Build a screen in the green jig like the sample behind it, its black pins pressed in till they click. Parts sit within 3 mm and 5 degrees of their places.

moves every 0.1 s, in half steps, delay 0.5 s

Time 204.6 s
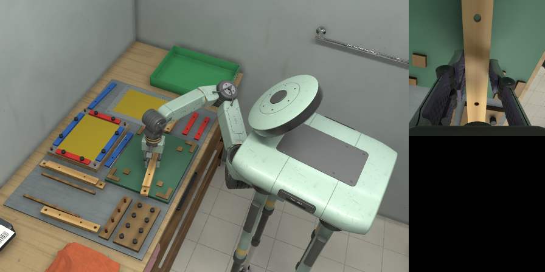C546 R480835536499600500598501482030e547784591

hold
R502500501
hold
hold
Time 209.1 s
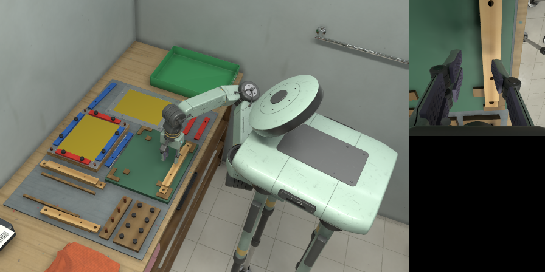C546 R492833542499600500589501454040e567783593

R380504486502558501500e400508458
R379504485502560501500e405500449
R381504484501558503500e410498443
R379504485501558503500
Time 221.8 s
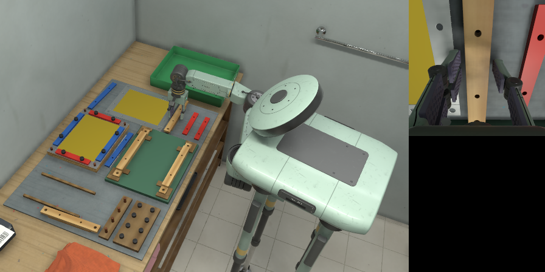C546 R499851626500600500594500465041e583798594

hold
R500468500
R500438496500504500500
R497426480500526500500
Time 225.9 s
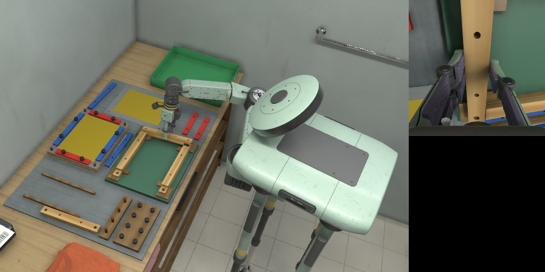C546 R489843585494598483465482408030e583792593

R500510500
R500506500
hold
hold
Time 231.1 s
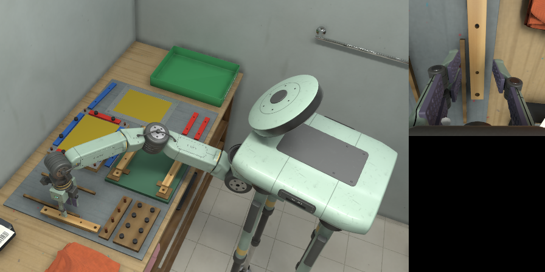C546 R404833473500600500467500405043e479785523

R501548498
R500534500
R500518500
hold
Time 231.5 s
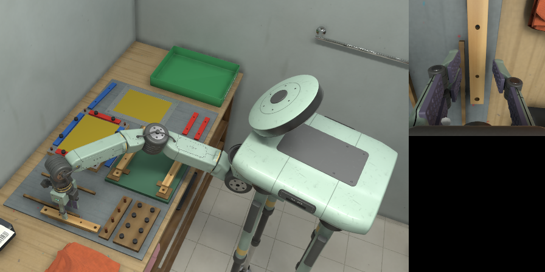C546 R404838474500600500468500405043e479788524

R500500500
R500500500500500500475
hold
hold
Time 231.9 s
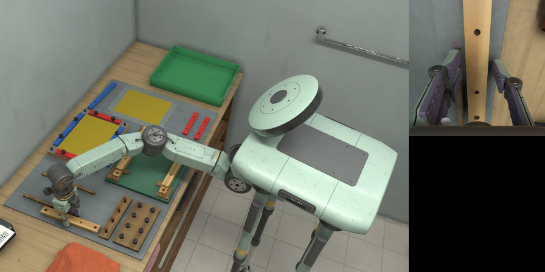C546 R404849473500600500468500405043e478792526

hold
hold
hold
hold
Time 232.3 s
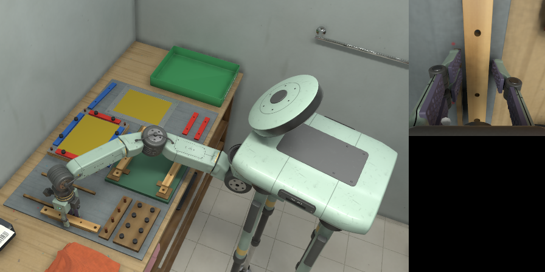C546 R404850473500600500468500405039e478793526

hold
hold
hold
R500470500
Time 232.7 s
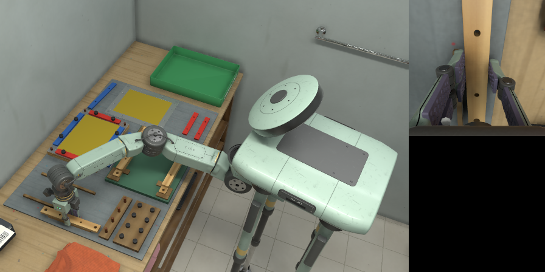C546 R404850473500600500468500405030e478793526

R503440504
R524424519
R550434538
R574456557
R589480570501502498500
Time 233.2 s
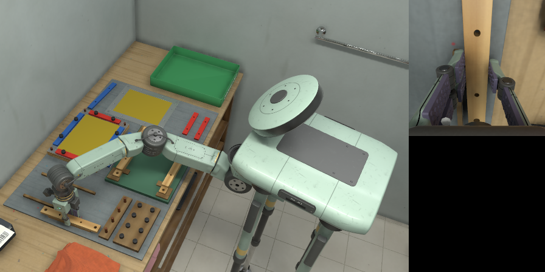C546 R404850473500600500468500405029e478793526

R595496573
R596500574499502497500e566490606
R600500576499502497500
R599502578
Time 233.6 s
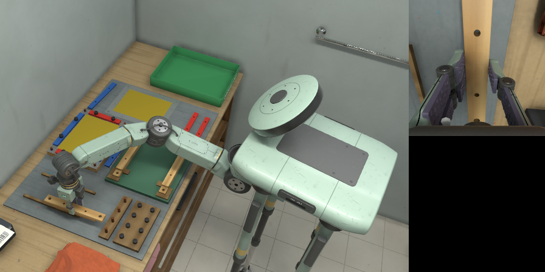C546 R411835479499600500468500405029e481785532

R596502574501502498500
R598502575
R596500574499502497500
R593504572
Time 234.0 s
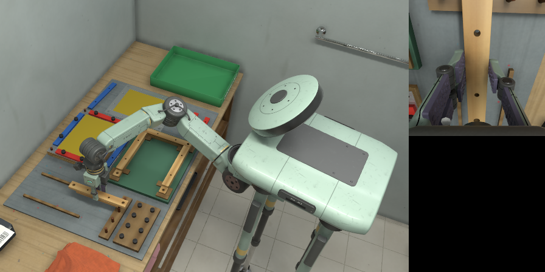C546 R431834494499600500467500406029e494780555

R571516554
R546524533
R523520517
hold
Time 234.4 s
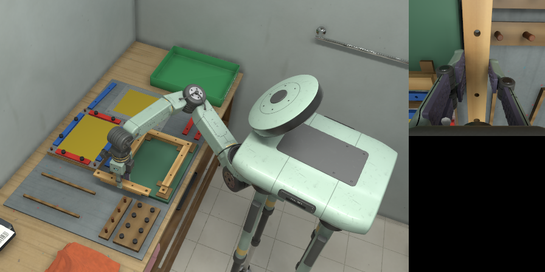C546 R452834510499600500466500406029e513778573

hold
hold
R499504497510500494500
R498510495517500489500
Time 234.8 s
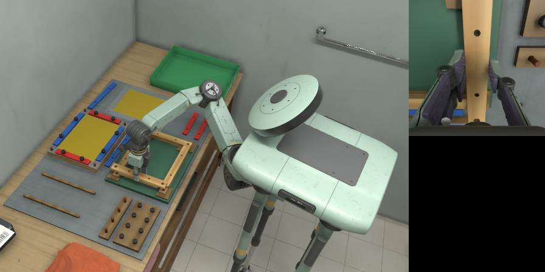C546 R465837521499600500465500406029e529779584

R498512492520500488500e454482467
R498512495519500490500e458488468
R499512497513500493500
R499514497
R499510502
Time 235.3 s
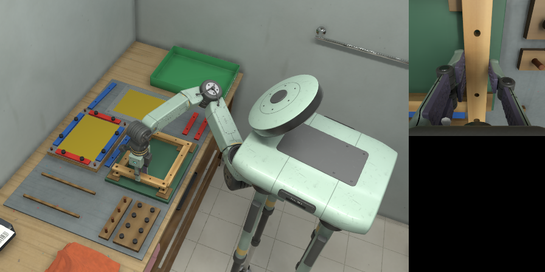C546 R465838521501600502465503406029e528779583

R496504503
R497506501500500504500e500510504
R501508498502500508500e500518509
R502506496e496520507
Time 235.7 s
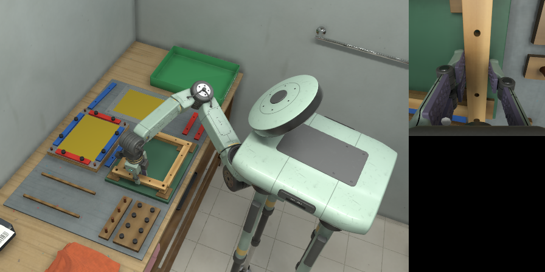C546 R465841519509598515466517408029e520776577

R502502496499500502500e496520507
R502502501492500502500e512526520
R503504504483500507500
R502504505477500508500
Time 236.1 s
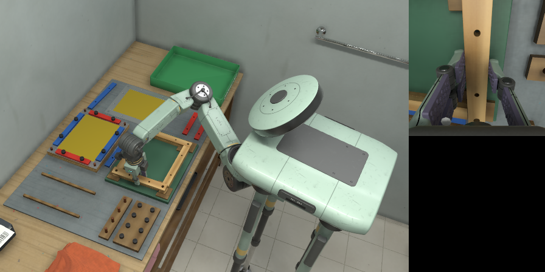C546 R465843520508598516466517408029e520777578

R502506505480500508500
R502508505486500504500
R501510503
hold
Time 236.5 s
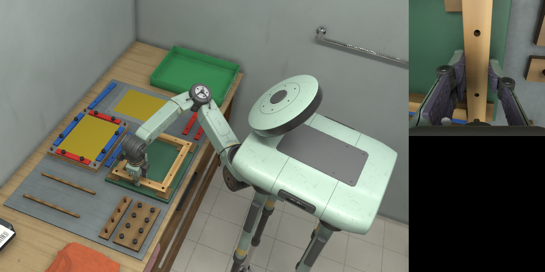C546 R465844519505599514465515407029e520782580

hold
R500500500500500500500
hold
hold
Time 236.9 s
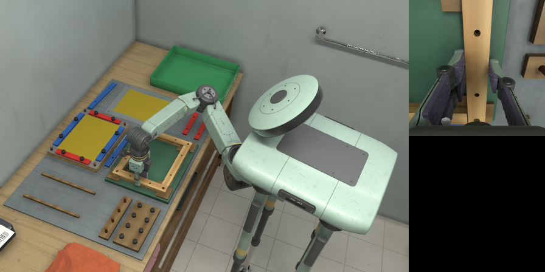C546 R465845521500600500465500406029e527788586

hold
R500500500500500500511
hold
hold
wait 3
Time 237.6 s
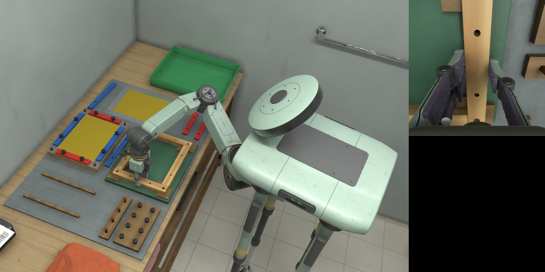C546 R465845521500600500465500406029e528789586

R500490500500500500496
R502464501502500501500
R509444514502496501500
R524440544500482500500
R539452575500468500500
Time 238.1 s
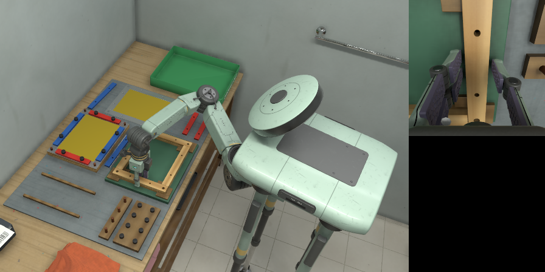C546 R465845521500600500465500406041e528789586

R550474597500460500500
R555494604501454498500e606516531
R554502606501450498500e611504521
R555502604501448498500e610498511
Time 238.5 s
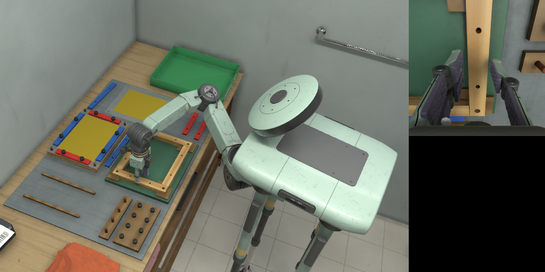C546 R466839522499600501466500406036e529786586

R556502607501446498500e605506506
R556502607501444498500e600504499
R556502607501440498500e596494490
R555500604500442500500e586500487
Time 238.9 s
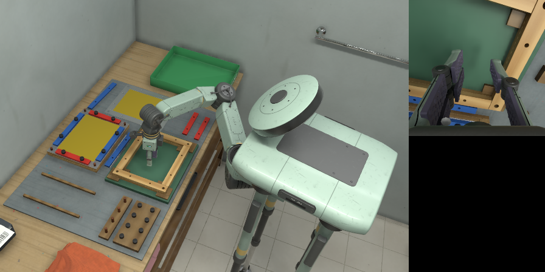C546 R476832541499600500493500400036e548788593

R554500606502442501500e577498482
R553502605503444499500e566500483
R554502606503446499500e559490479
R555500604501448498500e551494482
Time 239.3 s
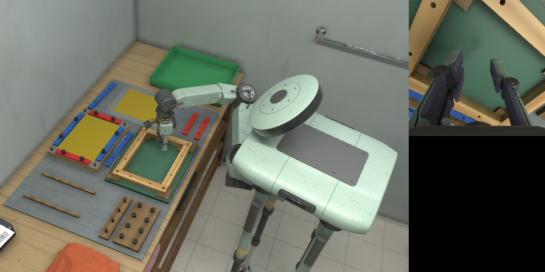C546 R488833563499600500532500405036e571789594

R555500604501452498500e541508488
R553502601500458500500e534500487
R546502588502468501500e525488486
R533500565503476499500e514492491
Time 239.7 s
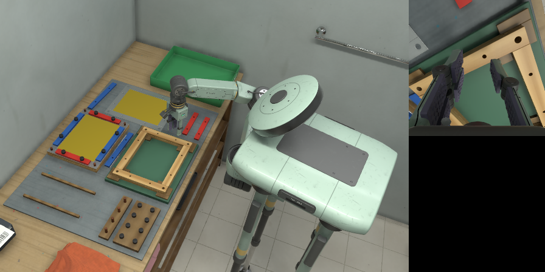C546 R500833586499600500568500427036e589789591

R518500534
hold
hold
hold
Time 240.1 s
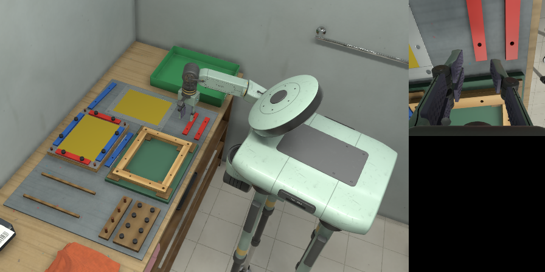C546 R512833609500600499589500455036e598789588

hold
hold
R498500499
hold
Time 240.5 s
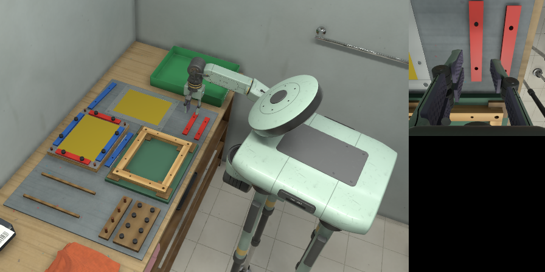C546 R517833617500600500594500465036e600788587

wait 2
R500530500
R500560500500498500500
R500574500
R500570500
R500558500
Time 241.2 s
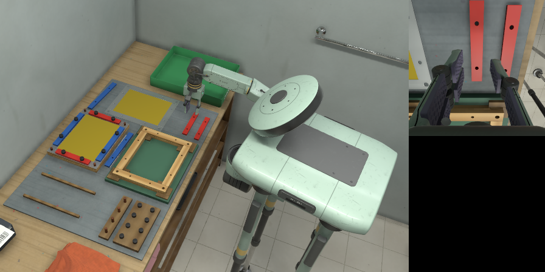C546 R516833617500600500593500464036e600788587

R500542500
R500522500
hold
hold
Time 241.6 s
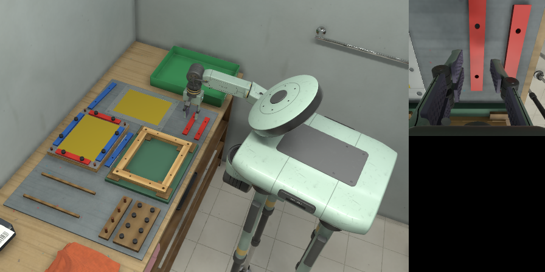C546 R516843617500600500594500465037e601793588

R500498500500500500476
hold
hold
hold
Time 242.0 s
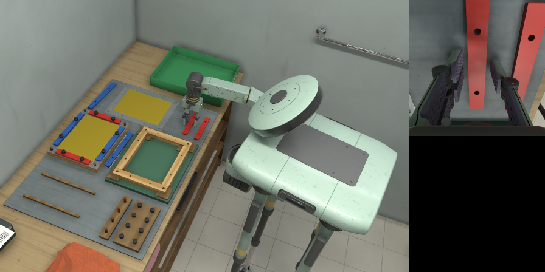C546 R516853617500600500594500465036e601798588

hold
hold
hold
hold
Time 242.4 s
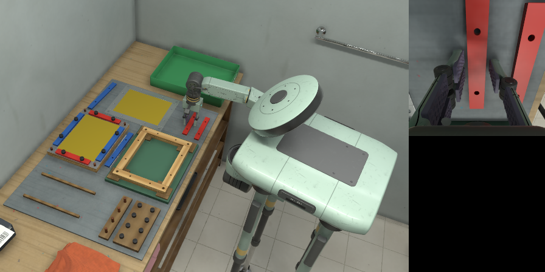C546 R516853617500600500594500465030e602798588

hold
hold
hold
hold
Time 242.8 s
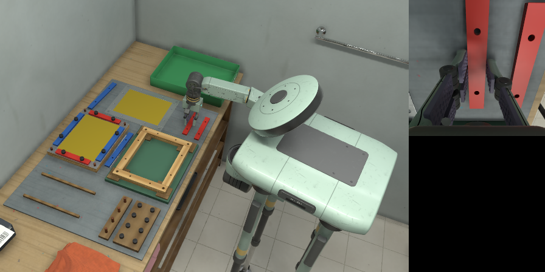C546 R516853617500600500594500465023e602798588

R502500501
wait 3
R500470500
R496438495
R482424470
R465434443
R448456415500500500500
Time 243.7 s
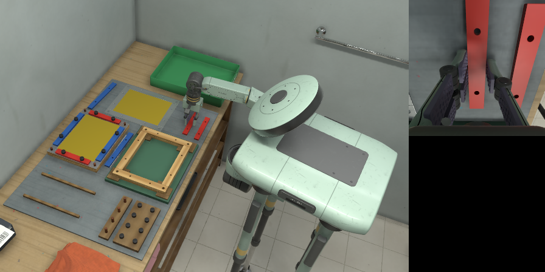C546 R516853617500600500594500465023e602798588

R437484401
R434498394
R433500392
R434500394
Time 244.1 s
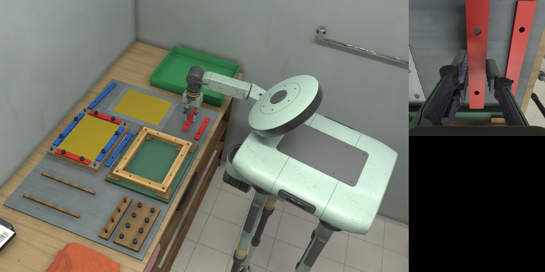C546 R515842615500600500594500465023e600793588

R434500394
R434500394
R435500393
R433500392e403488503
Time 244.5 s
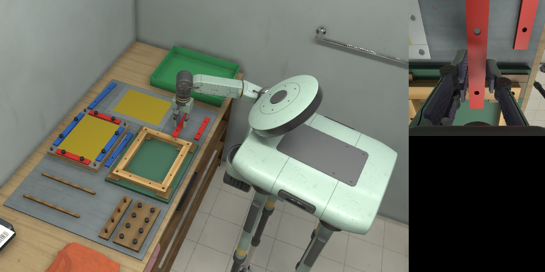C546 R502837595500600501594500465023e592787589

R434500394e396506504
R435500397e393508497
R434500394
R434500394e389496475
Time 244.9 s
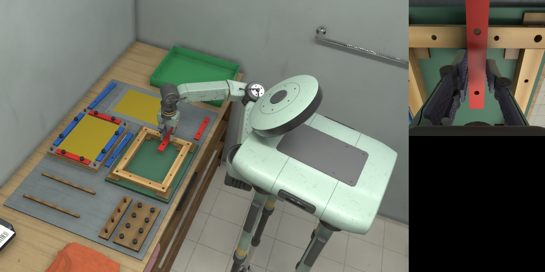C546 R489837572500600501594500465023e576782591

R434500394e384516472
R434500394e385512461
R436500395e393498450
R434498394
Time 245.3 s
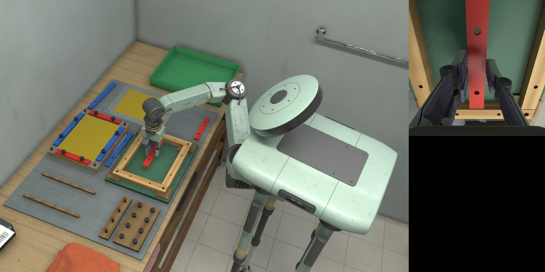C546 R474837549500600500594500465023e554781591

R434500394
R434500394
R436502395
R435510397
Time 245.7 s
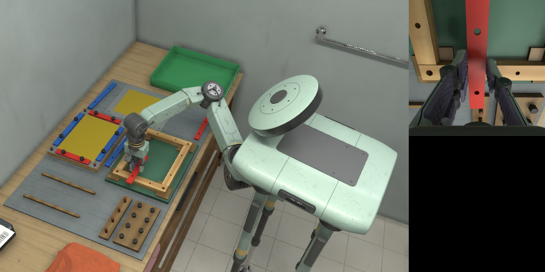C546 R460837527501600500594499465023e529782585

R442522410
R460542438
R484552475
R495538497
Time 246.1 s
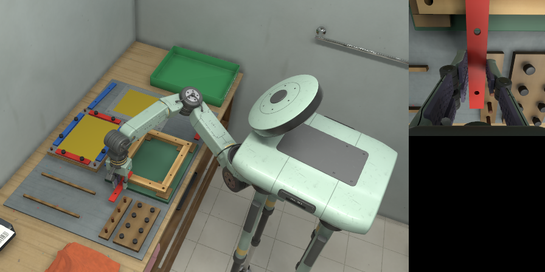C546 R446837504501600500594499465023e507780570

R497514501
hold
hold
R499502502
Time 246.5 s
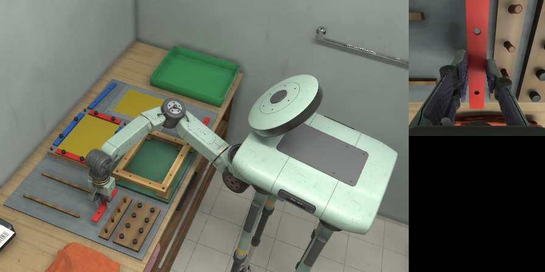C546 R435842485501600501594499465023e492783554

R499506502
R499516502
R500524500
R500522500
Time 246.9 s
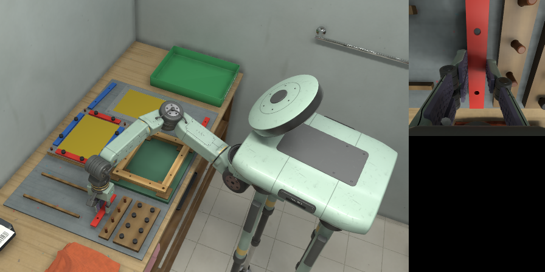C546 R434847484500600500594500465023e491785554

R500518500
R500514500
R500510500
R500506500
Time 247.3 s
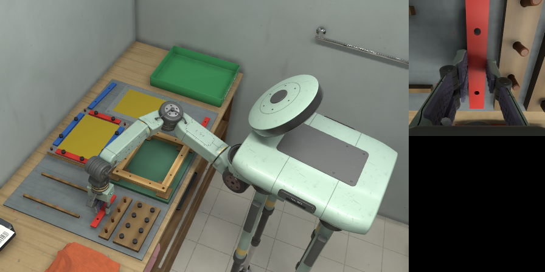C546 R434849484500600500594500465023e491786554

hold
hold
R500500500
hold
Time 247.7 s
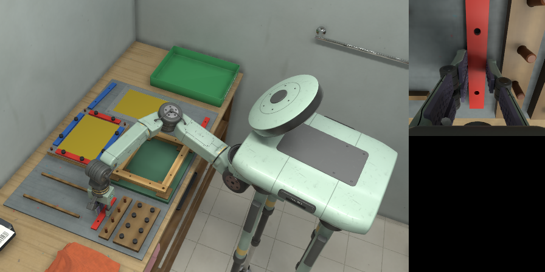C546 R433853484500600500594500465023e491788554

hold
hold
R500500500500500500511
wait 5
R500490500
